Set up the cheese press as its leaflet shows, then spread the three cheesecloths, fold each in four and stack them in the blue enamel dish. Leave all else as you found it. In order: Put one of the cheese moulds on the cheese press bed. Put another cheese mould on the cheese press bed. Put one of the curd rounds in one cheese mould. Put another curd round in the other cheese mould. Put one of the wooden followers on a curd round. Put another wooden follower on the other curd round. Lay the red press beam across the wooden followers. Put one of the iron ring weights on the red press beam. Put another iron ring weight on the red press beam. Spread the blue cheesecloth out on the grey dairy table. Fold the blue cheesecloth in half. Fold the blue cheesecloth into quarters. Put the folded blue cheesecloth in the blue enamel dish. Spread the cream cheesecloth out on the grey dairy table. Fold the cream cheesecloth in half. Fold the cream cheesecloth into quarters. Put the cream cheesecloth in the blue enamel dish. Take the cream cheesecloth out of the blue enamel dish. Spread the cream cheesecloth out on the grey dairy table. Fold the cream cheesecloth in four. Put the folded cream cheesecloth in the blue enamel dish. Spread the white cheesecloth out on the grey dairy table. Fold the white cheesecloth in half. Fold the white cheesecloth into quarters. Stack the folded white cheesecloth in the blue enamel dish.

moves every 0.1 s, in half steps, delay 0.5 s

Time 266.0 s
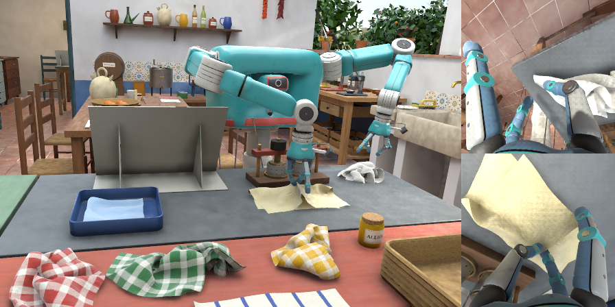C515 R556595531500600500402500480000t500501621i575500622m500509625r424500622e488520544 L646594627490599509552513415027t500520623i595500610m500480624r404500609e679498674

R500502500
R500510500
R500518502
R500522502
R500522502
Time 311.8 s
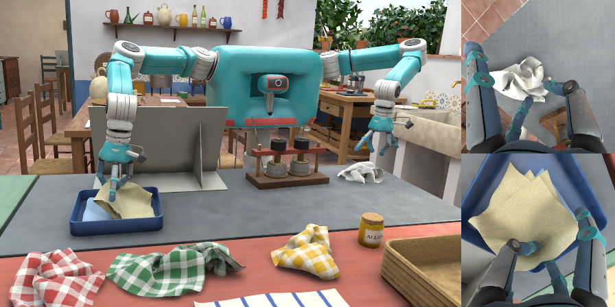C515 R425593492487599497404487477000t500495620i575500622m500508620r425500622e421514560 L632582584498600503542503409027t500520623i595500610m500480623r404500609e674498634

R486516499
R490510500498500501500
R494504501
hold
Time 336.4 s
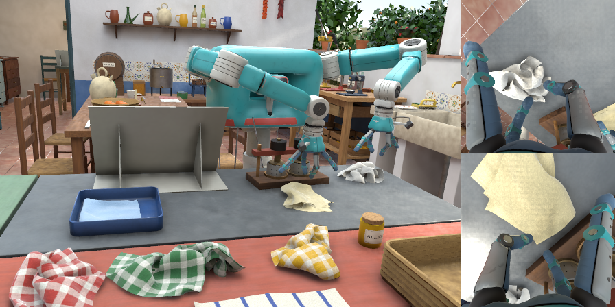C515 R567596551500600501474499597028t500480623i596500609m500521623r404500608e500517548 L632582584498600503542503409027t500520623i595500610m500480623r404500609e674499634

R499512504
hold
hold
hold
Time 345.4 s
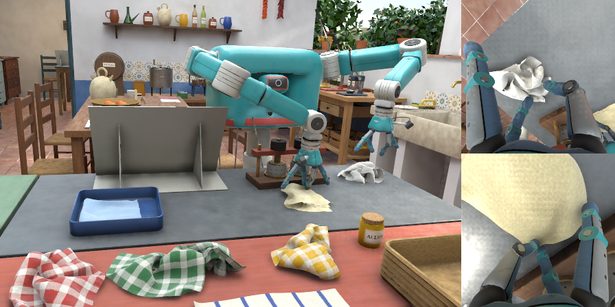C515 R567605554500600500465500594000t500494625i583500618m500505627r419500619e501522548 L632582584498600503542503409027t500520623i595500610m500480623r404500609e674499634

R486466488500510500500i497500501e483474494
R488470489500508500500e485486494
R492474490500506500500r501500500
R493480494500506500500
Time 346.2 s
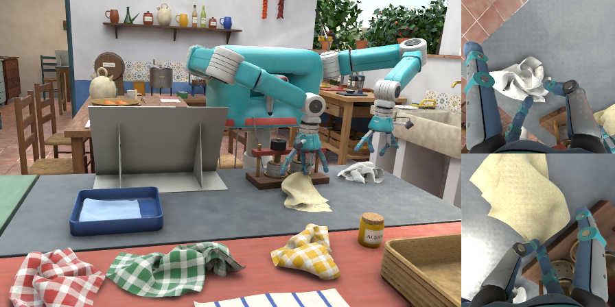C515 R564591549500600500475500597000t500494625i575500622m500504627r424500622e496512546 L632582584498600503542503409027t500520623i595500610m500480623r404500609e674499634

R496490499500504500500
R491482494500506500500
R486474488500510500500
R485468486500512500500
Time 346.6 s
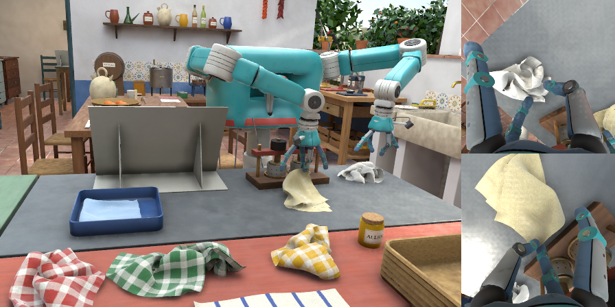C515 R563589548500600500477500597000t500494625i575500622m500504627r425500622e495511546 L632582584498600503542503409027t500520623i595500610m500480623r404500609e674499634

R483464484500512500500
R483464484500512500500
R481464483500514500500
R481466483500514502500
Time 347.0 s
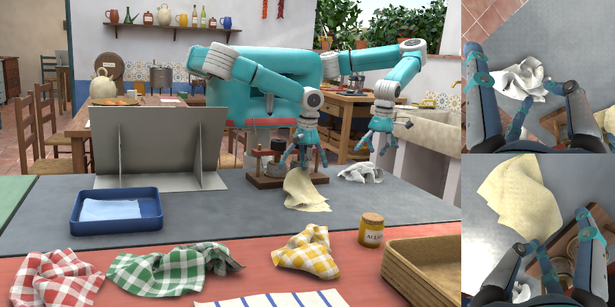C515 R562586547500600501481499598000t500494625i575500622m500504627r425500622e493510545 L632582584498600503542503409027t500520623i595500610m500480623r404500609e674499634

R477468484500514502500
R473472483500514500500
R469478482500514500500
R467482482500516500500 L498498500
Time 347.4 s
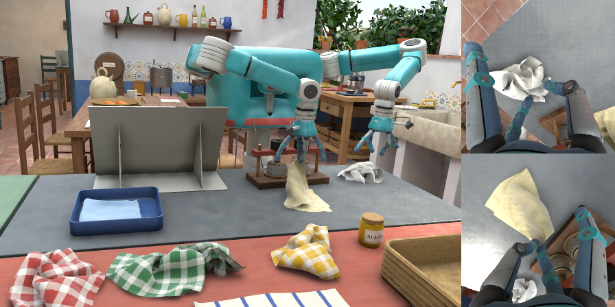C515 R558579543500600501490499600000t500494625i575500622m500504627r425500622e488505544 L632582584498600503542503409027t500520623i595500610m500480623r404500609e674499634

R467488484500516500500 L489498493500502500500
R465492485500518500500 L479500485
R462500487500518500500 L467502475499504498500
R460504488500516500500 L458504469499506498500
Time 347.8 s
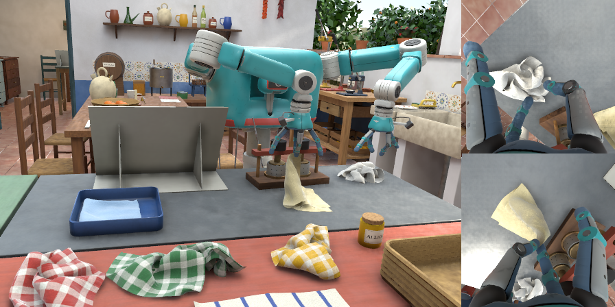C515 R552574539500600501501499600000t500494625i575500622m500504627r425500622e483502544 L632582584498600503542503409027t500520623i595500610m500480623r404500609e674499634

R460506488500516502500 L455504466498506500500
R462508489500516502500 L455504466498506500500
R464510489500514500500 L454504468498506500500e470504454
R463510491500514500500 L454504468496504499500
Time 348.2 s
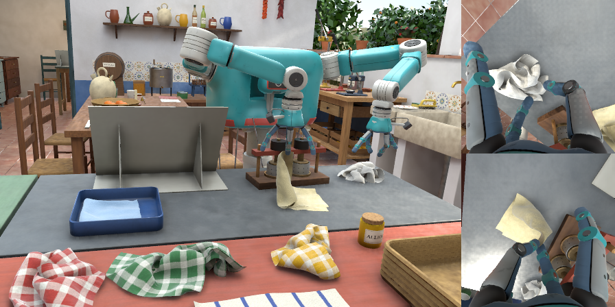C515 R545573535500600501514499599000t500494625i575500622m500504627r425500622e475500543 L628583581498600503540503408027t500520623i595500610m500480623r404500609e672500629

R463512491498514500500 L454504468496504499500
R465514491500514500500 L454506470498504500500
R467518492500514500500 L453506472498504500500
R467520492500514500500 L451506474498506500500
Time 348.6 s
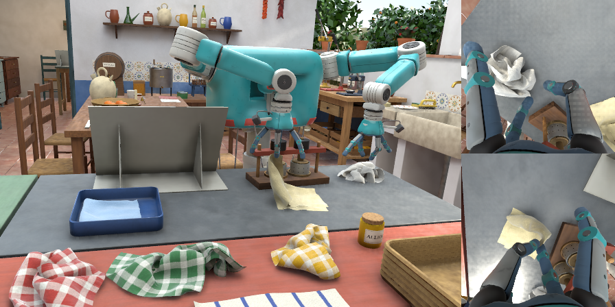C515 R537575533500600501525499597000t500494625i575500622m500504627r425500622e468501543 L618585573499600502536502407027t500520623i595500610m500480623r404500609e666501619

R468522494500514500500 L450506475
R470524497500512500500 L450508475500502500500
R472526495500510500500 L450508477500502500500
R472528495500510500500 L449508479
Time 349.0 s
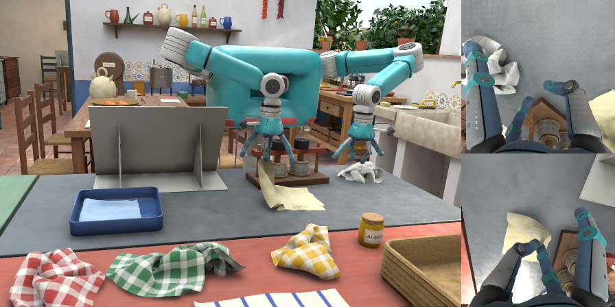C515 R529579530500600500535500594000t500494625i575500622m500504627r425500622e462502544 L608586566500600500533500406027t500520623i595500610m500480623r404500609e659504610

R474528498500512500500 L449508479498502500500
R476528498498512500500e489508501 L449510479
R476530498498510500500 L449510479500502500500
R478530499500510500500 L449508481500504500500e451510474
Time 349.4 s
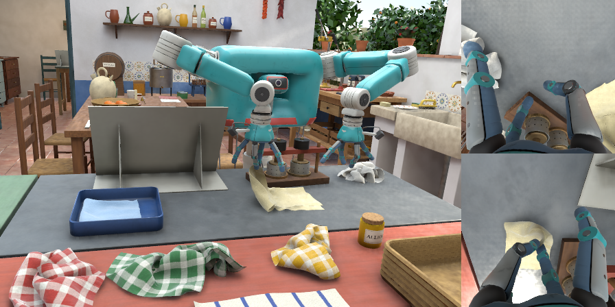C515 R523584529500600501543499590000t500494625i575500622m500504627r425500622e457505544 L598589561500600500531500405027t500520623i595500610m500480623r404500609e650507602

R476532498500510500500 L447508481
R476530498500510500500 L449508481
R478526499500510500500 L453508482500502500500
R482524498500508500500 L459508484
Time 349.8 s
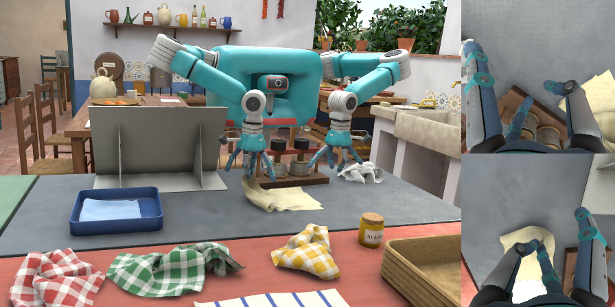C515 R518591528500600500550500586000t500494625i575500622m500504627r425500622e454507545 L587591556500600500529500404027t500520623i595500610m500480623r404500609e641510595

R485518501500506500500 L468506488
R489512501500506500500 L477502492
L488498497
R498500501 L496498501
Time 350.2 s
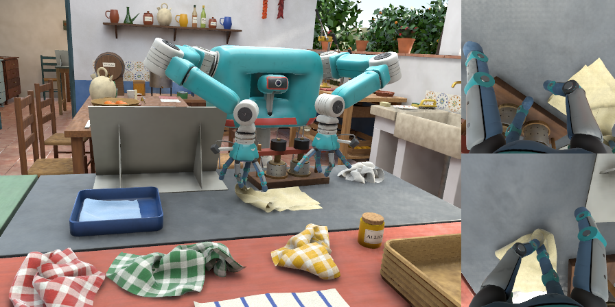C515 R513598527500600500556500583000t500494625i575500622m500504627r425500622e451511545 L576594552500600500528500404027t500520623i595500610m500480623r404500609e630513591

hold
hold
hold
R503484497
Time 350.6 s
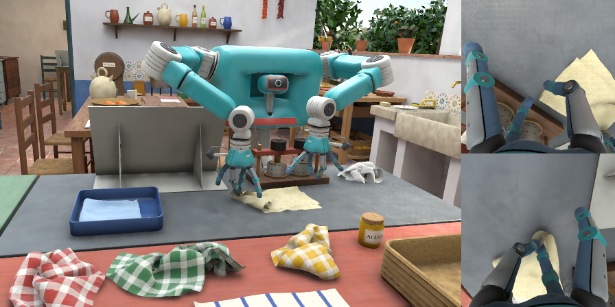C515 R510602527500600501560499580000t500494625i575500622m500504627r425500622e450512545 L571595550500600500527500404027t500520623i595500610m500480623r404500609e625515589

R504470491500502500500
R508456485500504500500
R508446483500504502500
R509440482498506500500
R509442482500506500500
R510444478500506500500
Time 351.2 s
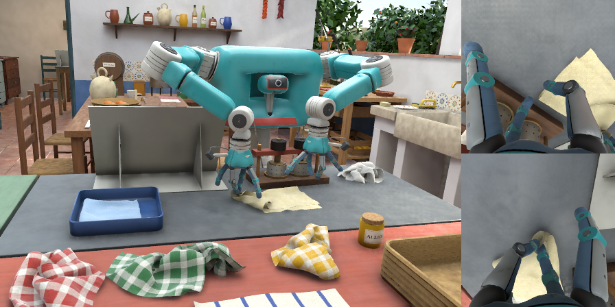C515 R511600526500600500560499580000t500494625i575500622m500504627r425500622e450511545 L571595550500600500527500404027t500520623i595500610m500480623r404500609e625515589

R511444474500506500500
R508448469498506500500
R507452465496504499500
R506458460496504499500
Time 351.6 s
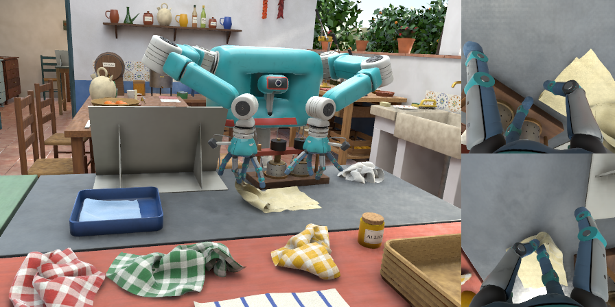C515 R512589522500600500563500578000t500494625i575500622m500504627r425500622e450506546 L571595550500600500527500404027t500520623i595500610m500480623r404500609e625515589

R507462456496506499500
R506464452496506499500
R501470453496506499500
R492496467498508500500
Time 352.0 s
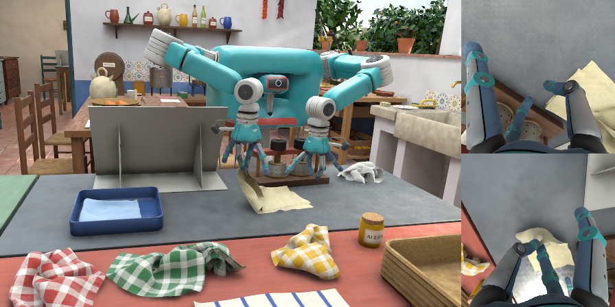C515 R514578516501600500566500575000t500494625i575500622m500504627r425500622e452502546 L571595550500600500527500404027t500520623i595500610m500480623r404500609e625515589

R483522486500508500500
R477542503e490514500
R475548517502504500500
R479548526
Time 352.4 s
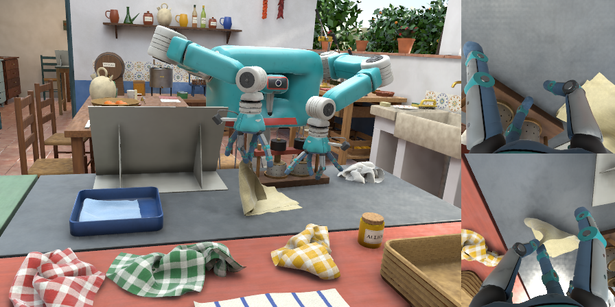C515 R516571506501600497569501573000t500495625i575500622m500504627r425500622e456501545 L571595550500600500527500404027t500520623i595500610m500480623r404500609e625515589

R480548530502502500500
R484544533
R483542535502500500500
R485542537
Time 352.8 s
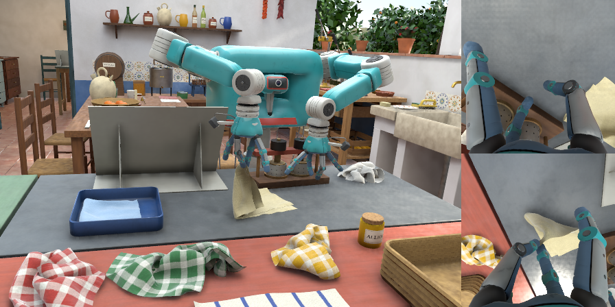C515 R512576503501600497572501570000t500495625i575500622m500504627r425500622e454503545 L571595550500600500527500404027t500520623i595500610m500480623r404500609e625515589

R484542539
R485542537
R485542537502502500500
R485538535
